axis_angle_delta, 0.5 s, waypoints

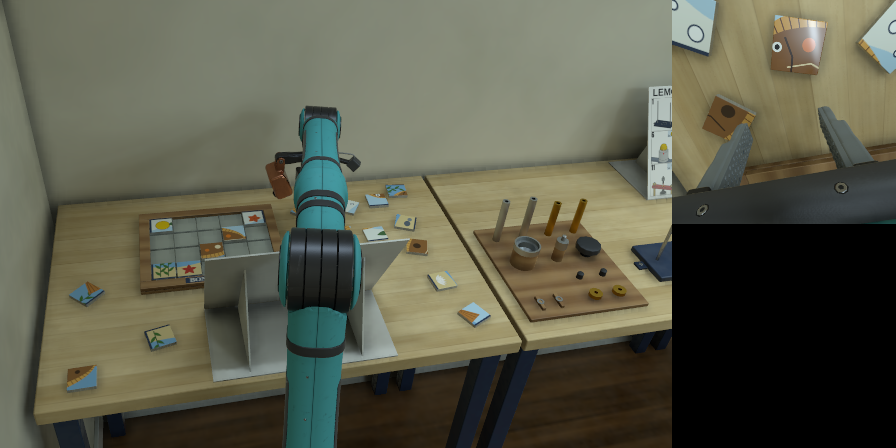R 795 -31 62, 0 1 -100, -98 -20 0, 65. Base. Camera -489 56 1010, 79 -9 -61, -6 -100 7

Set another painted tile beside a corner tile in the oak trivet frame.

position: -2.2 -14.9 -1.5; rotation: -0.55 -0.15 0.82 0.9
base: 0.0 0.0 0.0
